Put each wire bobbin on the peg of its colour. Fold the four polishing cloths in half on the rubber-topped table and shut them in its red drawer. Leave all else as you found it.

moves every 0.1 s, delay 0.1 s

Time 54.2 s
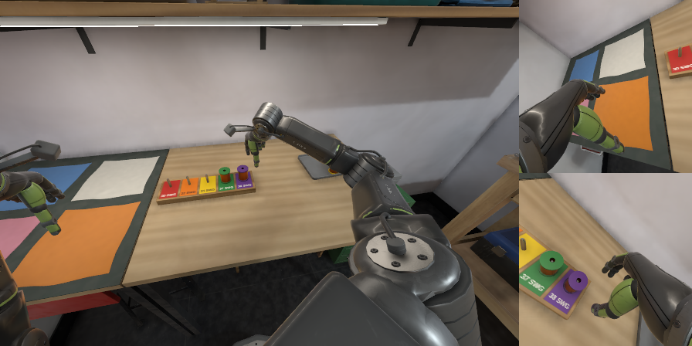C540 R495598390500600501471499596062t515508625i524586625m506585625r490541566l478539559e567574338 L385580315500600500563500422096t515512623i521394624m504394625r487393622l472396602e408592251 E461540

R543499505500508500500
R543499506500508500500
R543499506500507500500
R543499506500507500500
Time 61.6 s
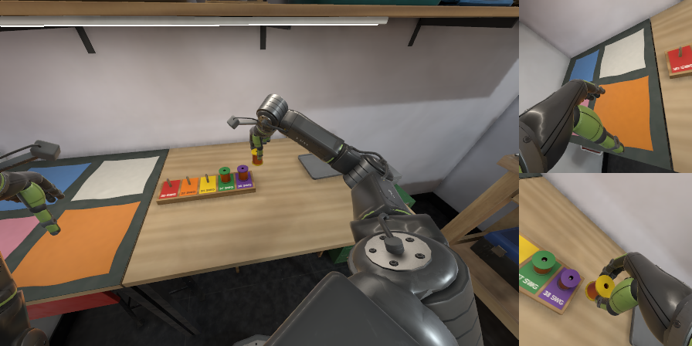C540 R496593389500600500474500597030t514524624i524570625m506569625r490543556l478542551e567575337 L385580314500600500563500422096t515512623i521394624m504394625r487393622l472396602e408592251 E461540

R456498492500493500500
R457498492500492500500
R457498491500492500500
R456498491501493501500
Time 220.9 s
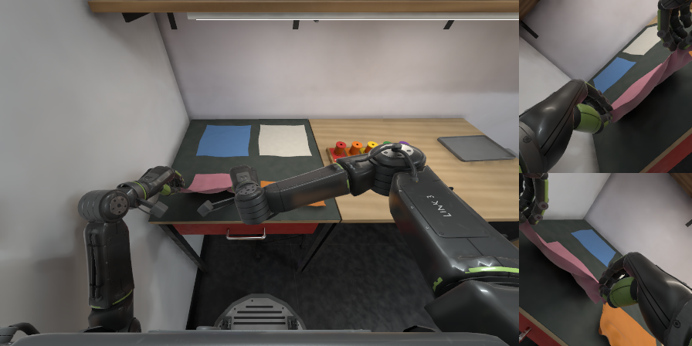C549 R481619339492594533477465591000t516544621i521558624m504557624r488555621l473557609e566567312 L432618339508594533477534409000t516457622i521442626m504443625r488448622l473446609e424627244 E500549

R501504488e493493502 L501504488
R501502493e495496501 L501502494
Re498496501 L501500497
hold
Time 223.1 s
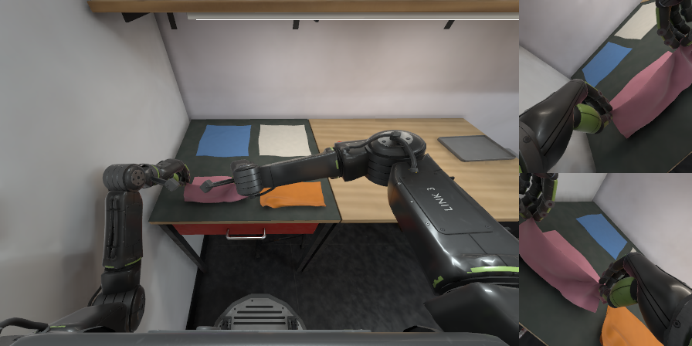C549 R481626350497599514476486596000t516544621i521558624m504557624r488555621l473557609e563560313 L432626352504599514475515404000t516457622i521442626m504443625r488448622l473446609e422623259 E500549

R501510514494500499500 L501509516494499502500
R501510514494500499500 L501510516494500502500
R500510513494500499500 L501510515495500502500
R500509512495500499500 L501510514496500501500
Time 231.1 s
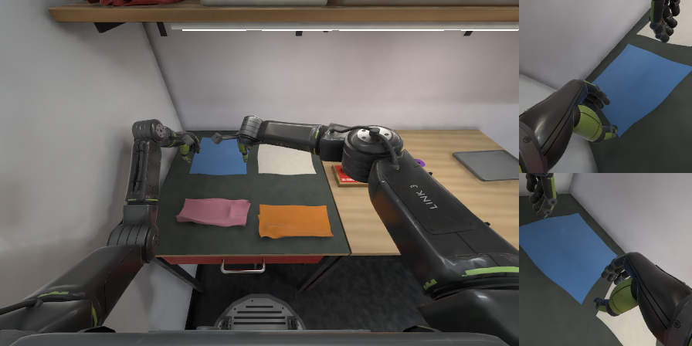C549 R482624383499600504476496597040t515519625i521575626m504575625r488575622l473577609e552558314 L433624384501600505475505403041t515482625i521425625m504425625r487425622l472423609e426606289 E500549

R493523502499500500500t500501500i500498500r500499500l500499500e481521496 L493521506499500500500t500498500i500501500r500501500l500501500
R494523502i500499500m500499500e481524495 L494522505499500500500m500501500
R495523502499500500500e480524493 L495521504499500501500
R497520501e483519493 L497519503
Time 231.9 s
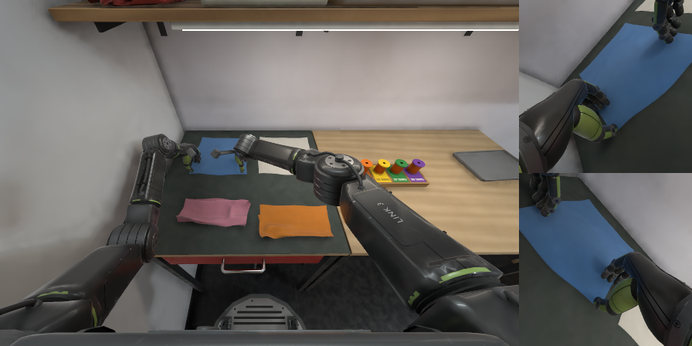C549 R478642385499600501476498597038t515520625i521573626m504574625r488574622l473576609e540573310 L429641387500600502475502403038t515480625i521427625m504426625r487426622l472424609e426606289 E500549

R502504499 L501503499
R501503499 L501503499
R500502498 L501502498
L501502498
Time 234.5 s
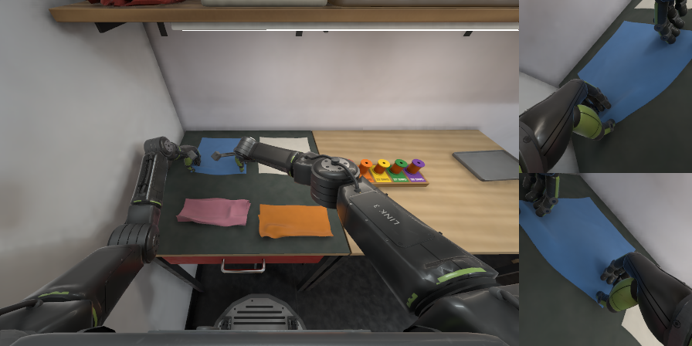C549 R478644386499600502476498597022t515531623i521568625m504568625r488568622l472570609e538574309 L429643388500600502475502403021t515470623i521435625m504432625r488437622l472435609e426606289 E500549

Rt500506499i500495499m500498499 Lr500502500l500502500
Rr500498500 Lt500498500i500502500m500501500
Rt501509497i500495499m500497499 Lt500494499i500504499m500502500
Rt501509497i500496499m500497499r500499500l500499500 Lt501489497i500507498m500503499
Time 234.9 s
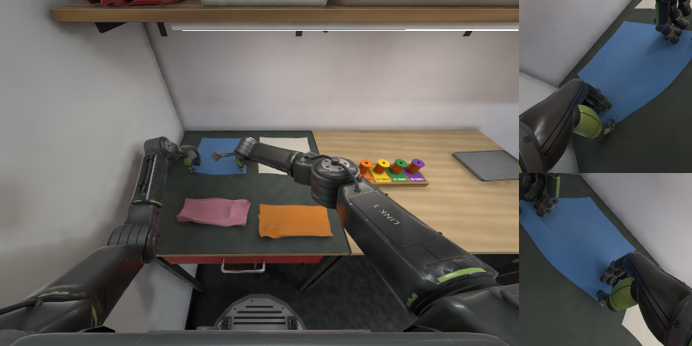C549 R478644385499600502476498597016t515534623i521564624m504567624r488563622l472565609e538574310 L429643388500600502475502403020t515470624i521436625m504434625r488439622l472437609e426606289 E500549

Rt501509498i500496499m500497500r500499500 Lt501488497i500507498m500504499r500501500l500501500
Rt500504499l500499500
Rr500499500l500499500 Li500504499r500501500
Rt499488504i500503502m500499502r500501500l500501500 Li499504499m500502500r500502500l501502500
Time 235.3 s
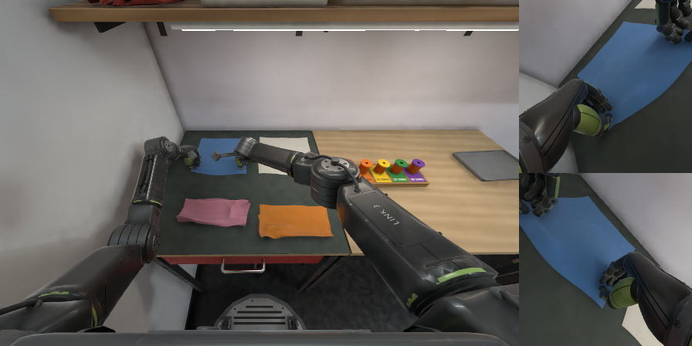C549 R478644385499600502476498597004t516543620i521560623m504564624r488562622l472564609e538574309 L429644388500600502475502403005t516459621i521440624m504437624r488440622l472438609e426606289 E500549

Rt499493503i500504501m500501501r500499500l500499500
Rt499492503i500501501m500497501 Lm500502500
Rt500498501i500501500m500500501r500496500l500496500 Lt500498500i500504499r500501500l500501500
Rt500503500i500497500m500499500 Lm500502500
Rt501509497i500494499m500497499 Lt500497499i500504499r500501500l500501500
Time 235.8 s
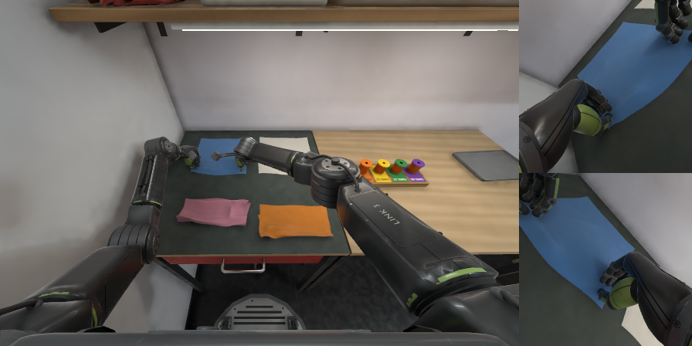C549 R478644386499600502476498597011t516536623i521562625m504564625r488561622l472563609e538574309 L429644387500600502475502403003t516458621i520441624m504439624r488442622l473440609e426607289 E500549

Rt501510496 Lt500497499i500505499m500502500r500501500l500501500
Rt501509497i500495499m500496499r500499500l500499500 Lt500496499m500503500r500502500l500502500
Rr500499500 Li500505499
Rt500499501i500499500r500499500l500499500 Li500505499
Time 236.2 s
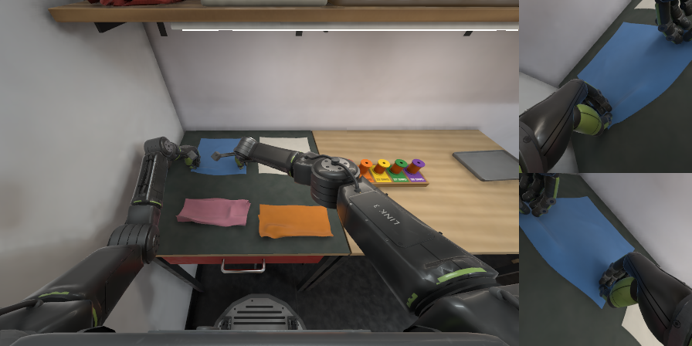C549 R478644386499600502476498597001t516544621i521557624m504563625r488559622l472561609e538574309 L429643388500600502475502403002t516457621i521442624m504439624r488443622l473441609e426607289 E500549

Rt499494504i500499502m500502501r500495500l500495500 Lt500496499i500506499m500503499r500501500l500501500
Ri500499501 Lr500501500l500501500
Rt499497503i500497501r500495500l500495500 Lt500495498m500503499
Rt499501501i500494500r500495500l500495500 Li499507497m500503499r500502500l500502500
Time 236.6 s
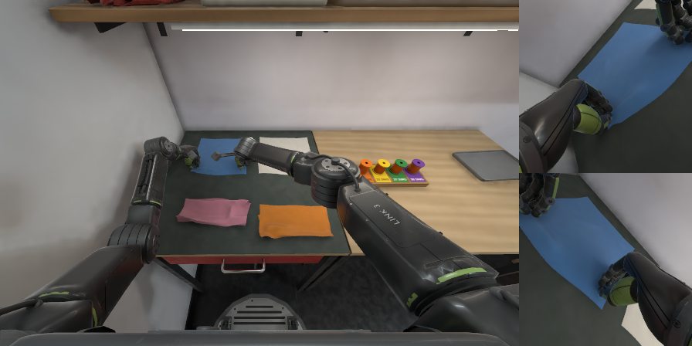C549 R478644386499600502476498597002t516542624i521556626m504563625r488554622l472556609e538574309 L429643388500600503475503403000t516456621i521443625m504441624r488445622l472443609e426607289 E500549

Rt499503501r500495500l500495500 Lm500503499
Rt499504500i500492498r500495500l501495500 Lt500496499i499507498
Rt499504500i500493498 Li500504499
Rt500503498m500498499r500501500l500502500
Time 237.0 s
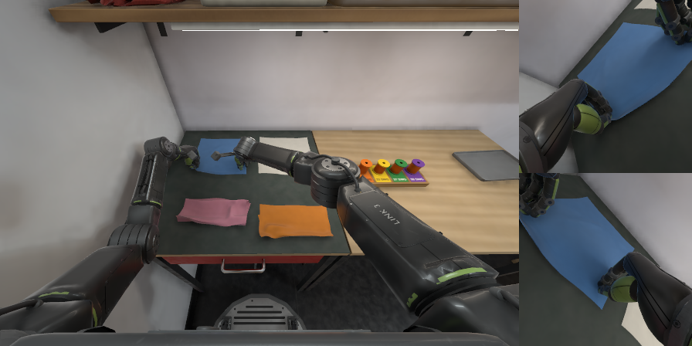C549 R478644386499600502476498597000t515544625i521553626m504564626r488548622l472550609e538574310 L429643388500600502475502403000t516455621i520446624m504441624r488447622l472445609e426607289 E500549

Rt501508496i499491497m500496499 Lt500496499
Rt501516494i498486495m500493498r500501500l500501500 Li500504499m500504500
R502501499500500499500l500499500
Rr500499500 Lm500504499r500501500l500501500
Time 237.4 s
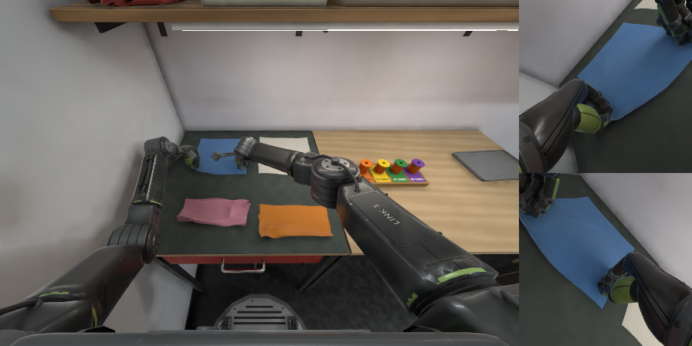C549 R478644385499600502475498597000t514545624i521551626m504559624r488549622l472552609e538574310 L429643388500600502475502403000t516455621i521445625m504441625r488447622l472445609e426607289 E500549

Lt501495498i499506498m501504498r500502500
hold
R504501499 Ll500501500
Lt500495498m500504499
hold
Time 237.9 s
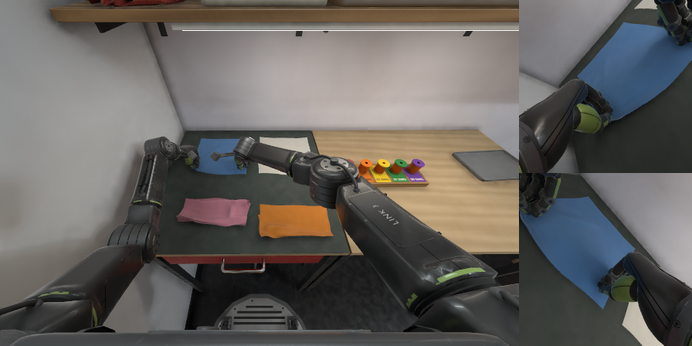C549 R478644385499600502475498597000t513546624i521552626m504557624r488548622l472551609e538574310 L429643388500600502475502403000t516455621i521446625m504442625r488448622l472446609e426606289 E500549

hold
R504500500
R504499500 L500499499
R503497500t503509497i499491497m500500501r500502500l500502500 L500497499
R503494499t502498499i500502500r500506500l500506500 L500494499i500505498
R501492498t502491500i500505499m500500501r500507500l501506500 L501492499t500498500i500503499m500503499r500498500l500499500
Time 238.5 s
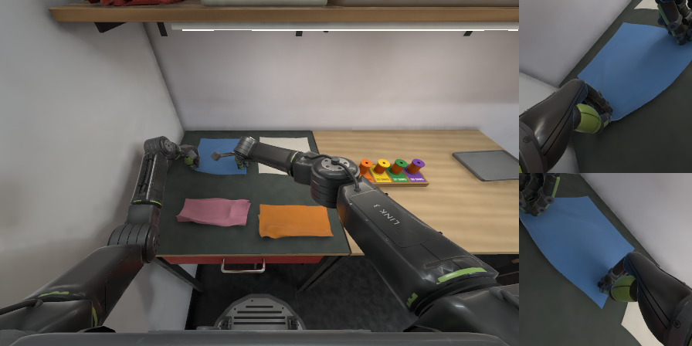C549 R478644385500600502476498597000t513546624i521552626m504557624r488549622l472551609e538574309 L429643387500600502475502403000t516455621i520446625m504442625r488449622l472446609e426606289 E500549

R501491498t502491500i500506499r500508500l500507500 L501491499t500506502i500498500m500498500r500494500l500494500
R500493499t502491501i500506500m500503501r500507500l500507500 L501493499t500511503i500495501m500495501r500492500l500493500
Rt501494500i500506500r500506500l499506500 L501495500t500513502i500492500m500493501r500492500l500491500
R501497499t500494500i500506500m500505500r500506500l500506500 Lr500493500l500493500
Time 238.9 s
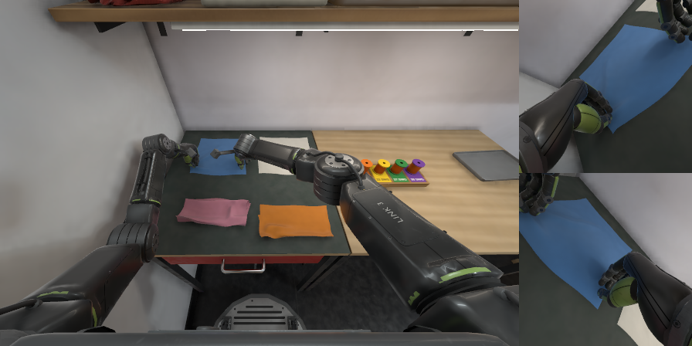C549 R478641385500600502476498597006t515537624i521557625m504558625r488558622l473559609e539572310 L429641387500600502475502403001t515459623i521444625m504442625r488444622l472442609e426606289 E500549

R501498500501500501500m500504500l500505500 L502497500501500500500t500507500i500494500m500495500r500494500l500494500
R501498500t500495500i500505500m500505500r500505500l500505500 L502497500t500505500i500496500m500496500r500495500l500495500
R501498499t500495500i500505500m500505500r500505500l500505500 L501498501t500506500i500495500m500495500r500494500l500494500
R501498500501500500500t500495500i500505500m500505500r500505500l500504500 L501498501i500496500r500496500
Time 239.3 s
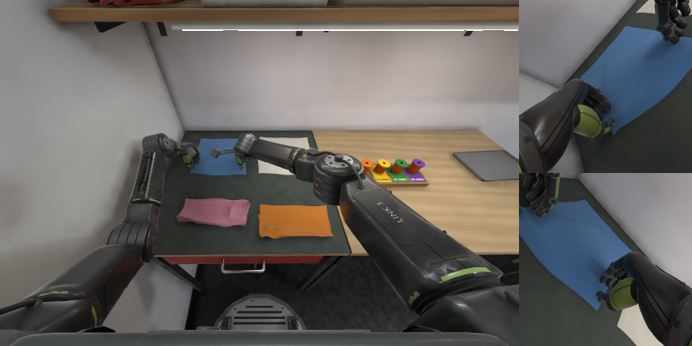C549 R478641386499600502476497597017t515531624i521563625m504563625r488564622l472566609e539572310 L429640388500600503475503403019t515470624i521436625m504436625r488436622l472434609e426606289 E500549

R500498500t500495500i500505500m500505500r500504500l500504500 L502498500501500500500t500505500i500495500m500495500r500495500l500495500
Rt500495500i500504500m500504500r500504500l500504500
R501498499t500495500i500505500m500505500r500505500l500505500 L501499500t500505500i500495500m500495500r500495500l500495500
R501498500501500500500t500496500i500504500l500505500 L501498501m500496500
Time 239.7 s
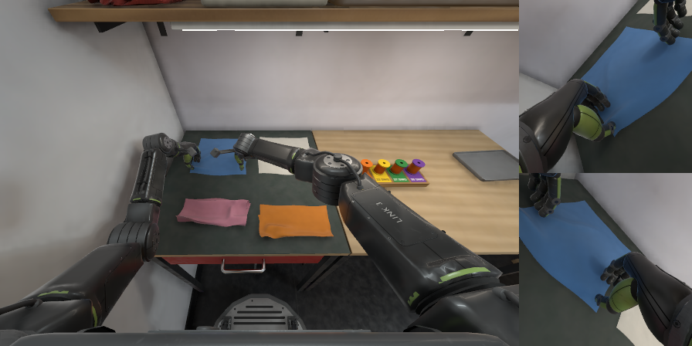C549 R478641386499600503476497597029t515525624i521569625m504569625r488569622l472571609e539572310 L429640388500600503475503403030t515475624i521431625m504431625r488430622l472428609e426606290 E500549

Rt500495500i500505500m500505500r500505500l500505500 L501498500501500500500t500506500i500494500m500495500r500495500l500495500
R501498499t500496500i500504500r500504500l500504500 L501498500m500496500
R501498500t500495500i500505500m500505500r500505500l500505500 Lt500506500i500495500m500495500r500495500l500495500
R501498500501500501500t500496500 L501498500
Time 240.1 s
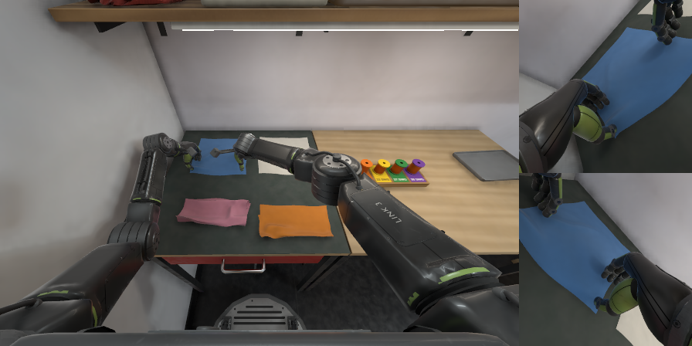C549 R478641387499600504476496597039t515520624i521574625m504574625r488574622l472576609e538572310 L429640389500600504475504403040t515480624i521426625m504426625r488425622l472423609e426605290 E500549

Rt500495500i500505500m500505500r500505500l500505500 L502498500501500499500t501505500i500495500m500495500r500495500l500495500
R502499499t500496500m500504500 L502498500
R501498500501500500500t500495500i500505500m500505500r500505500l500504500 L501498500t500505500i500495500m500495500r500495500l501495500
R500498500t500495500i500504500r500504500l500503500
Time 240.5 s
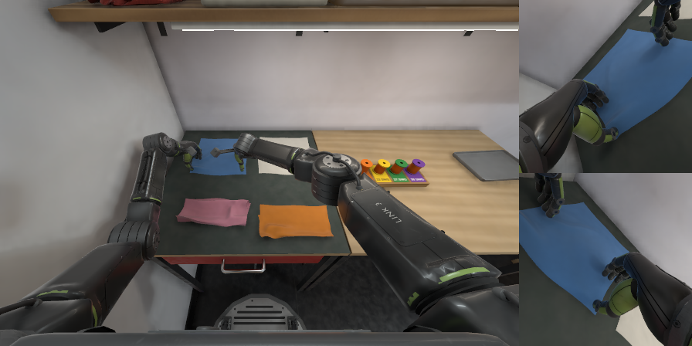C549 R478640388499600505476495597050t515514624i521580625m504580625r487580622l472583609e538572310 L429639390502600505475505403052t515486624i521420625m504420625r487420622l472417609e426605290 E500549

Rt501495500i500505500m500504500r500505500l500504500 L501498501t500505500i500495500m500495500r500495500l500496500
R501498499t501496500m500504500l501501500 L501498501501500500500r500496500l500498500
R501498500l501501500 Ll500498500
Ri500501500r500501500l500501500
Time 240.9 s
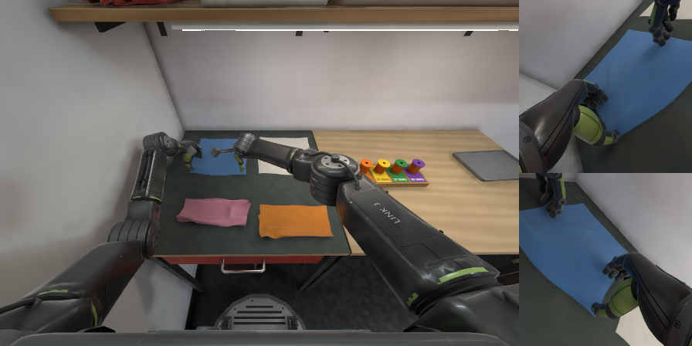C549 R477640388499600505476495597061t515509624i521585625m504585625r487586622l472587609e537572310 L429639391502600506475506403062t515491624i521415625m504415625r487414622l472412609e426605291 E500549

Rt500499500l500502500
R501498498501500500500
Rl500501500
hold
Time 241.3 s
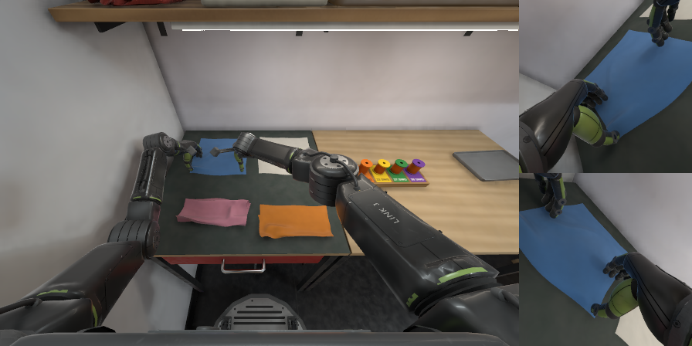C549 R477640389499600506476494597063t515508624i521586625m504586625r487587622l473589609e537572309 L429639391502600506475506403063t515492624i521414625m504414625r487413622l472411609e426605291 E500549

hold
hold
hold
R502498498
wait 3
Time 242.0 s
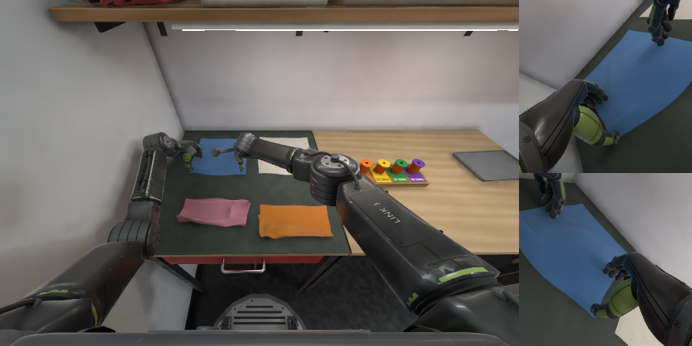C549 R478640389499600506476494597064t515507624i521586625m504586625r487587622l473589609e537572310 L429639391502600506475506403063t515492624i521414625m504414625r487413622l472411609e426605291 E500549

R501499498 L501499499
hold
R501501497 L501501500
R502502498 L501502500
R502503498 L502503500
R501503498 L502503500
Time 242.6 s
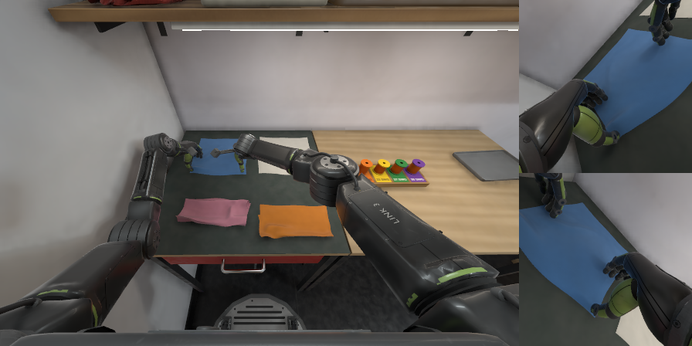C549 R478641389499600506476494597064t515507624i521586625m504586625r487587622l473589609e537573309 L429641391502600506475506403063t515492624i521414625m504414625r487413622l472411609e427605291 E500549

R501504498 L501502500
R501503498 L500502500
R501503498 L501503500
R501502498 L501503500
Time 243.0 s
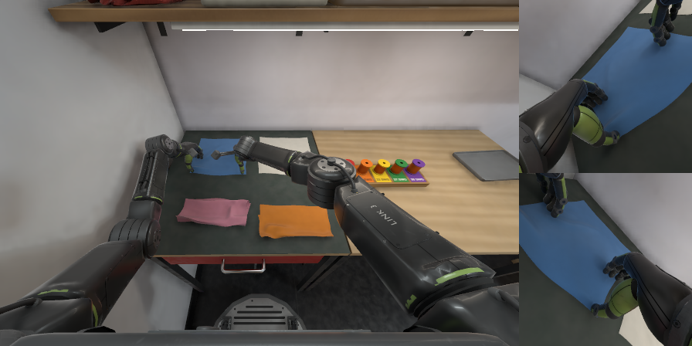C549 R478643389499600506476494597064t515507624i521586625m504586625r487587622l473589609e536574309 L429643392502600506475506403063t515492624i521414625m504414625r487413622l472411609e427605291 E500549

L501501500
R501502498
Lt500500501
hold
